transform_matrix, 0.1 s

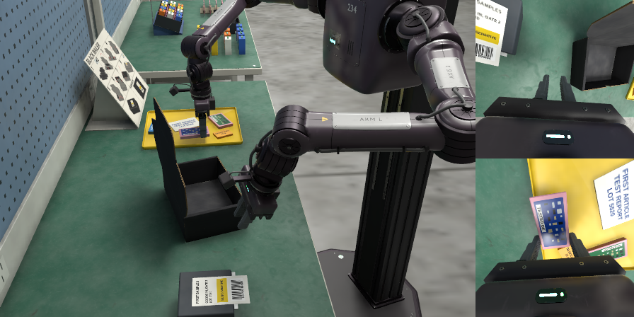R 422 -361 48, 0 1 -100, -21 -98 -1, 58. L 505 249 141, 23 -34 -91, -8 -94 33, 22. Base. Camera 792 1042 806, -28 -81 -52, -94 34 -1
right matrix: 0.977 -0.215 0.002 0.422 -0.215 -0.977 0.009 -0.361 0.000 -0.009 -1.000 0.048; gripper: 0.058
left matrix: 0.970 -0.076 0.231 0.505 0.008 -0.940 -0.340 0.249 0.243 0.332 -0.911 0.141; gripper: 0.022
base: 0.000 0.000 0.000

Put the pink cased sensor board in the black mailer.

right matrix: 0.984 -0.180 0.000 0.429 -0.180 -0.984 0.010 -0.322 -0.001 -0.010 -1.000 0.076; gripper: 0.047
left matrix: 0.970 -0.076 0.231 0.505 0.008 -0.940 -0.341 0.249 0.243 0.332 -0.911 0.141
